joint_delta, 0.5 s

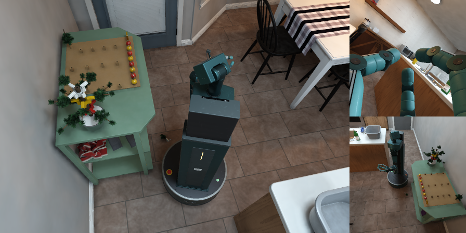R joints -21 21 142 -64 -70 84, 439 -106 1018, 18 -90 39, -98 -12 16, 25, tips 0 -21 152, 18 10 152, -18 10 152. Torso joints 373. Base. Camera -679 94 2048, 53 7 -85, 16 -99 2

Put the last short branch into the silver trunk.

R500513504505493485500t500500500i500500500m500500500 T477
